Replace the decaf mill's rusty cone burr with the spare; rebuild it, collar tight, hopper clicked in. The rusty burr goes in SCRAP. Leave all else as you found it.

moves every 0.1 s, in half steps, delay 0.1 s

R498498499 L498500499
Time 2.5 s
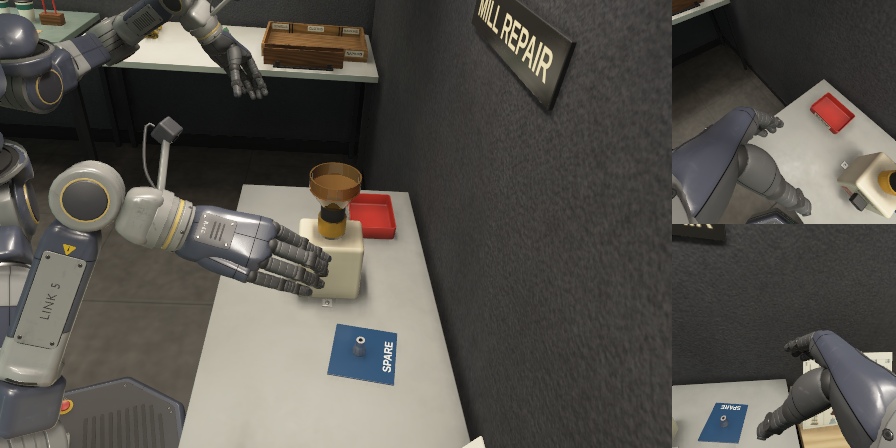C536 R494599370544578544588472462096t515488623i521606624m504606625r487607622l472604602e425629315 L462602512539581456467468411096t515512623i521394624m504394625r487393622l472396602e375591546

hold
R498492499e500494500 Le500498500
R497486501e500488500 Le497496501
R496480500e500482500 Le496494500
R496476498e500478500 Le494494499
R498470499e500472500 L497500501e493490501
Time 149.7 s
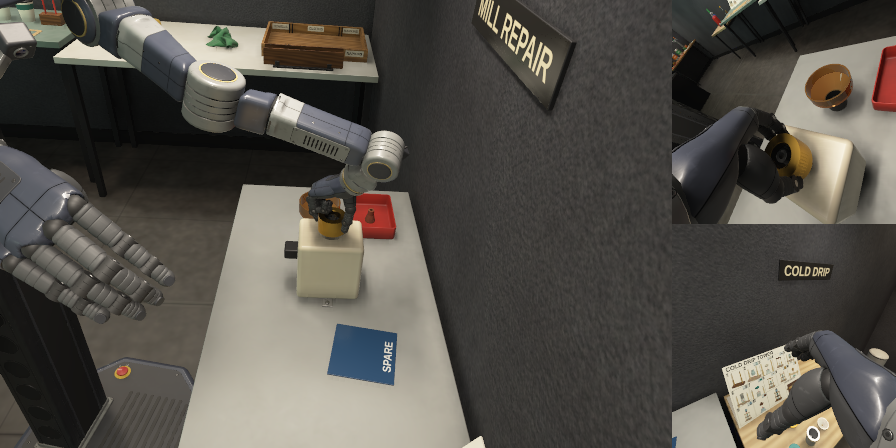C536 R465569332560578517559472424096t515488623i521606624m504606625r487607622l472604602e378599318 L511648459500600500575500434050t516486624i524421625m503421625r490460559l479460553e457576442

hold
hold
L495498502r499499499l500499499
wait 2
L495498502500528500500t504444475r500499499
L495498502500558500500e453506446
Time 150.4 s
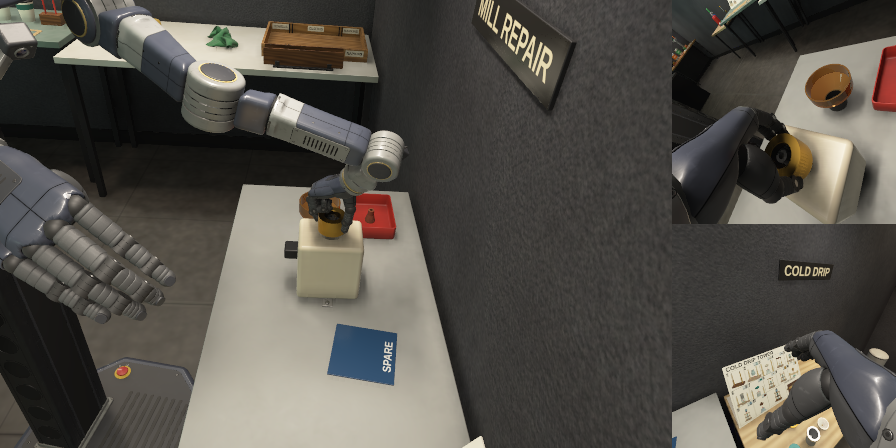C536 R465569332560578517559472424096t515488623i521606624m504606625r487607622l472604602e378599318 L511648459500600500575500434050t516486624i524421625m503421625r490458557l478458551e457576441

L495500502500578500500
L495500502500590500500
L495500502500596500500e406520438
L495500502500598500500
L495500502500598500500e411510458
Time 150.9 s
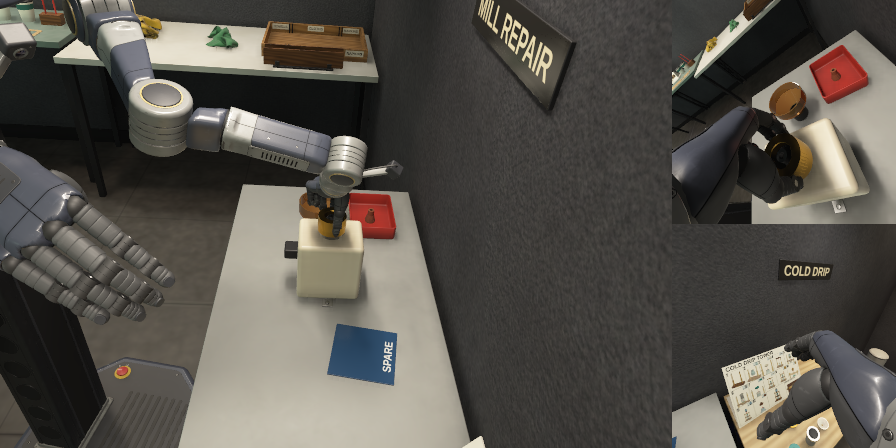C536 R465569332560578517559472424096t515488623i521606624m504606625r487607622l472604602e378599317 L511648459500600500514500401050t516486624i524421625m503421625r490458556l478458551e438580424

L495500502500598500500
L495500502500590500500e445488475
L495500502500580500500e470462479
L495500502500570500500e496444485
L495500502500558500500t503444475i497532491r500499500
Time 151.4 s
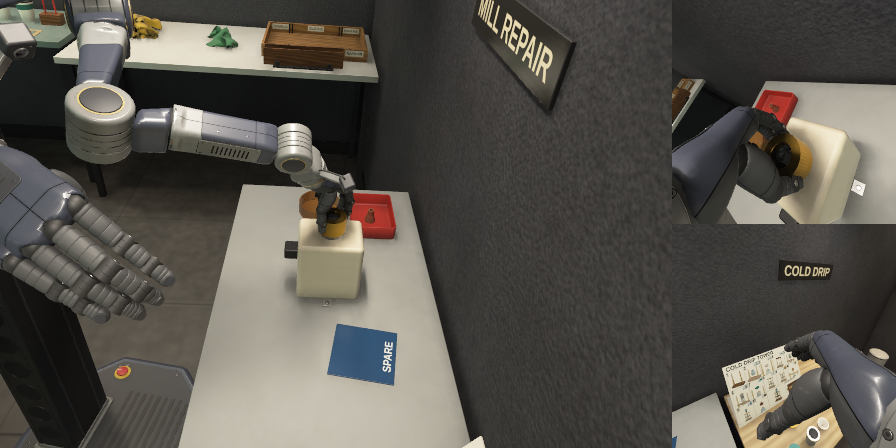C536 R465569332560578517559472424096t515488623i521606624m504606625r487607622l472604602e378599317 L511648459500600499434499425050t516486624i524421625m503421625r490458556l478458551e421577416

L495498502500550500500e521442497
L494498504500548500500e534436503
L494500504500548500500
L493500505500550500500
L495500506500556500500
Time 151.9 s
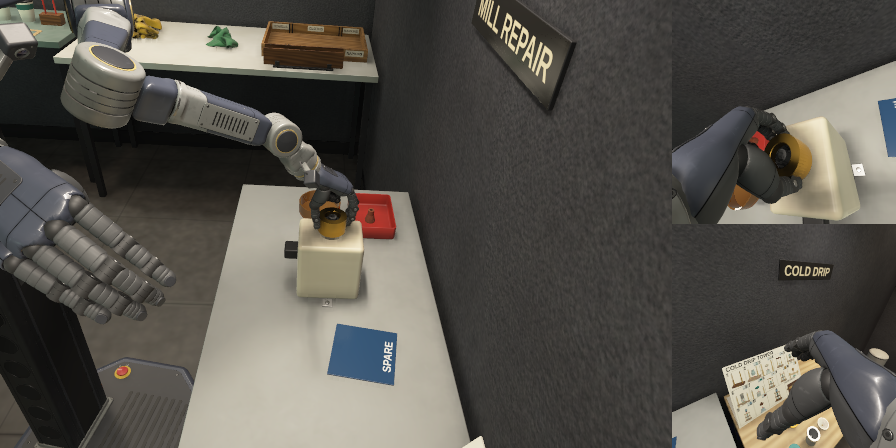C536 R465569332560578517559472424096t515488623i521606624m504606625r487607622l472604602e378599318 L511648458500600500407500464050t514486624i524421625m503421625r490457556l478458551e426563415

L496498504500560500500
L496498504500572500500e524564523
L497498505500586500500
L497498505498584499500e557548544
L497498505498574499500
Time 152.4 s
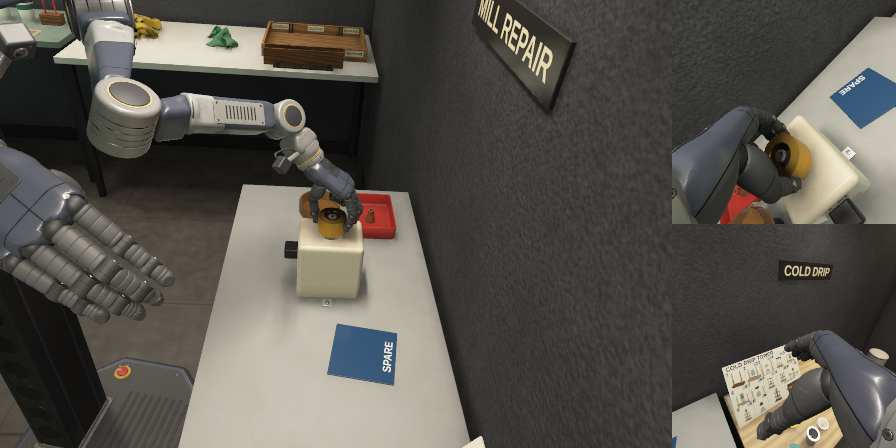C536 R465569332560578517559472424096t515488623i521606624m504606625r487607622l472604602e378599317 L511648458500600501404500527050t513486624i524421625m503421625r490457556l478458551e430579420

L497498505500564500500e551522541
L497498505500556500500
L497498505500552500500
L497498505500552500500e540512537
L497498505499552502500
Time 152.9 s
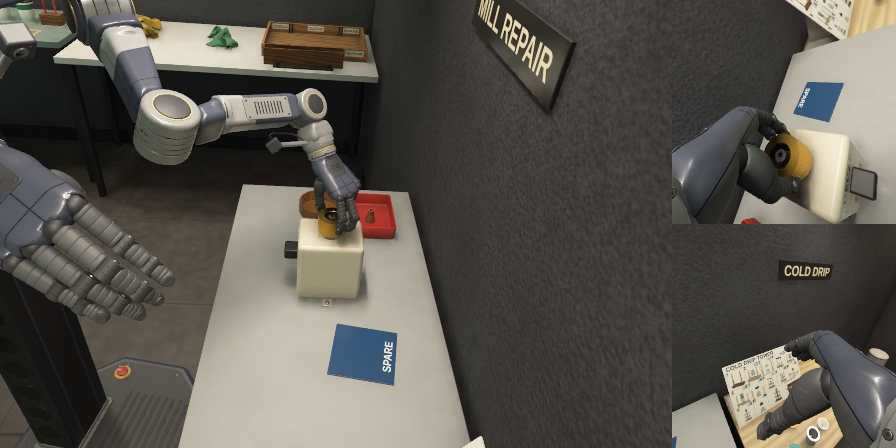C536 R465569332560578517559472424096t515488623i521606624m504606625r487607622l472604602e378599318 L511648458500600501435500576050t513486624i524421625m503421625r490457556l478458551e442586430

L498498504499552502500
L498498504500552500500
L498498504500554500500e531504536
L498498504500554500500
L496498503500554500500
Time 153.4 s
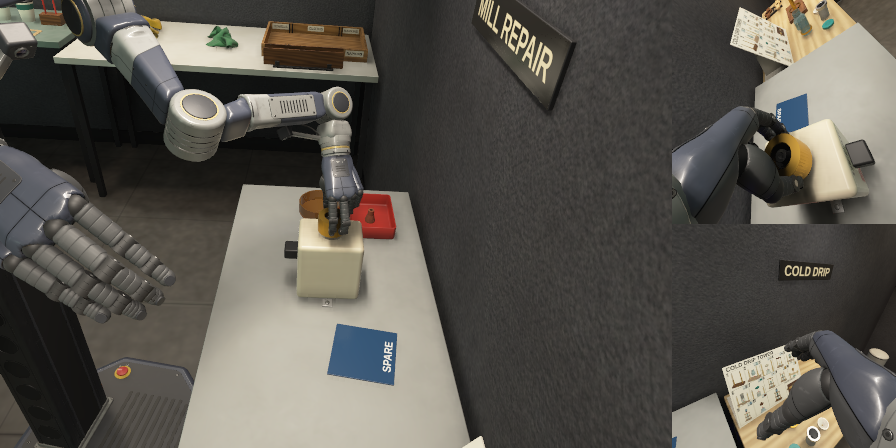C536 R465569332560578517559472424096t515488623i521606624m504606625r487607622l472604602e378599318 L511648459500600501478500597050t516486624i523421625m502422625r490457556l478458551e450588439

L496498504500554500500t500444475m503531488
L496498504500552500500
L496498504500542500500e521496526
L496498504499530502500t497444475m502530488
L494498504499522502500
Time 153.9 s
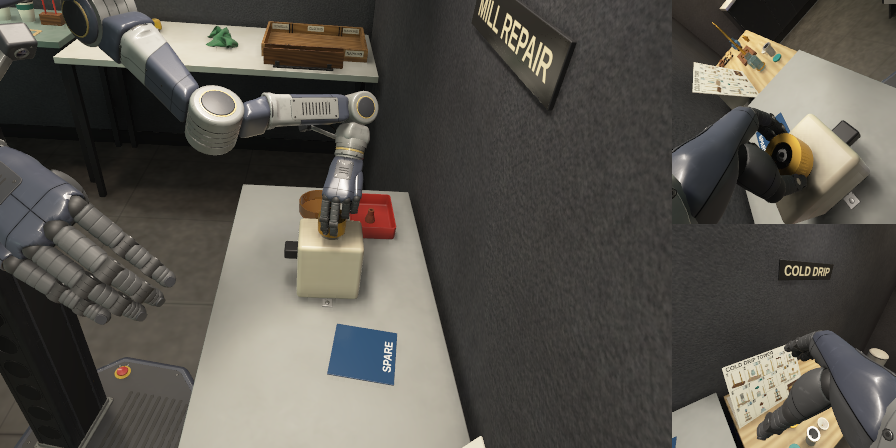C536 R465569332560578517559472424096t515488623i521606624m504606625r487607622l472604602e378599318 L511649458500600501522499598050t521486625i522421625m503423625r490457556l478458551e456589447

L493498505500522500500t492444475
L496498503500496500500
hold
Lt491444475
hold
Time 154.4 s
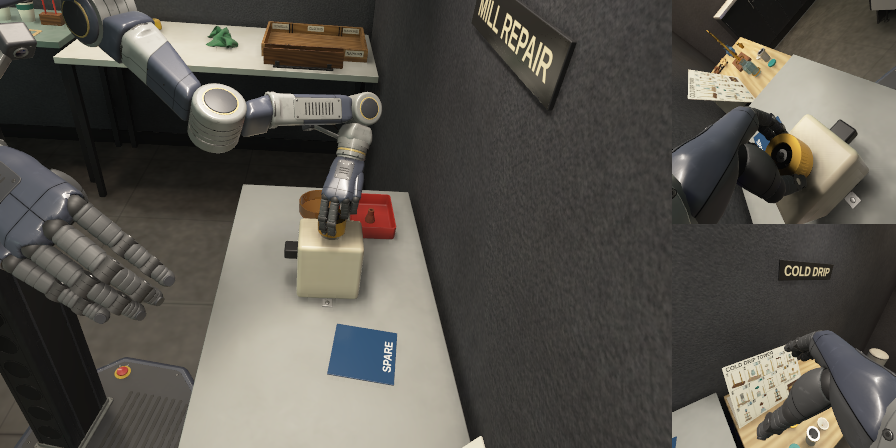C536 R464569332560578517559472424096t515488623i521606624m504606625r487607622l472604602e378599318 L511648458500600500524500597050t520487624i523421625m504422625r490457556l478458551e456589448

hold
L498498504500512500500
L498498504500520500500
L498498504500524500500
L498498504500524500500
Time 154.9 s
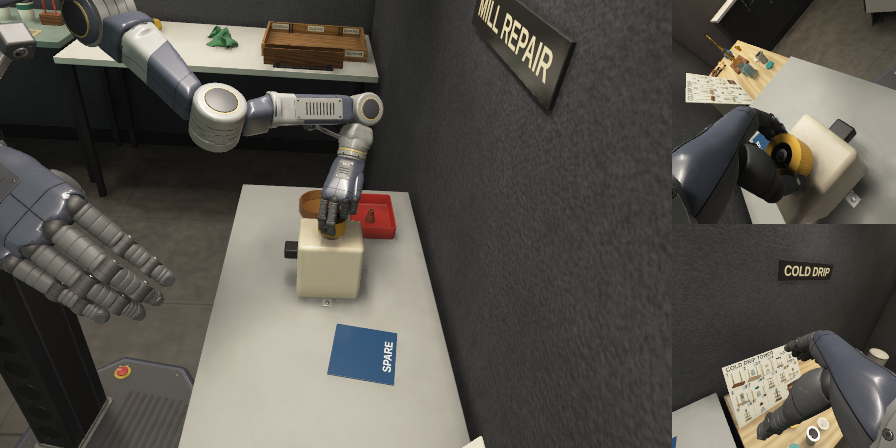C536 R465569332560578517559472424096t515488623i521606624m504606625r487607622l472604602e378599318 L511649458500600500529500596050t520486624i522421625m504422625r490457556l478458551e457589449

L498498504500498500500
hold
hold
hold
hold
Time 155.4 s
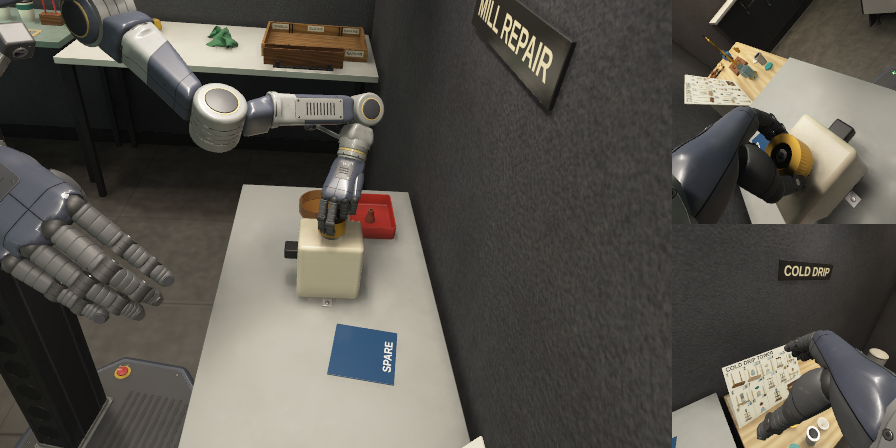C536 R464569332560578517559472424096t515488623i521606624m504606625r487607622l472604602e378599318 L511649459500600500529500596050t519486624i523421625m504422625r490457556l478458551e457589449

Lt497448480i499527493m502526490
L499496502t495478496i500512498m501511497
Lt500501500i500499500m499500500
Lt499502500i499498500m499499500
Lt498503499i499497500m500497500
L496494503t498503499i500497500m500497500
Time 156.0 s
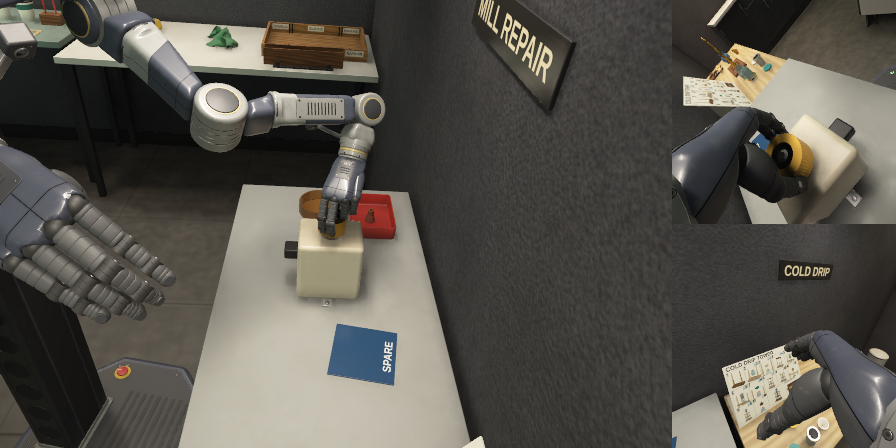C536 R465569332560578517559472424096t515488623i521606624m504606625r487607622l472604602e378599318 L511648459500600500531500595056t520490624i522418625m503419626r490457556l478458551e457589449

L496476503t497510499i501491500m501490500r500502503l500501501
L499458502t497513500i501484500m502484500r500503504l501503503
L498450504495490502500t497509500i501489500m502489500r500503504l501502505
L496454507492480503500t498503501i500498500m502497500r500501505l500501503
L495472515489472504500t498499501i500503500r500500504l500500502e506482496
